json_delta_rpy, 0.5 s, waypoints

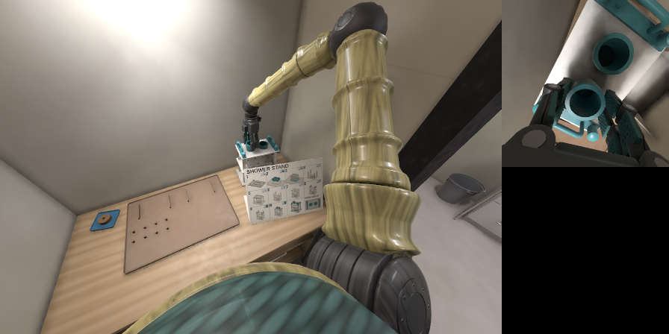R 766 -514 266, 0 0 -100, -100 3 0, 55. Base. Head -36 43. Camera 118 -49 828, 59 -42 -68, -58 -81 0

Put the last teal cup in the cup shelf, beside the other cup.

{"arm": {"position": {"x": -1.0, "y": -0.3, "z": -14.0}, "grip": 0.43}, "head": {"pan": 0.1, "tilt": 0.0}}
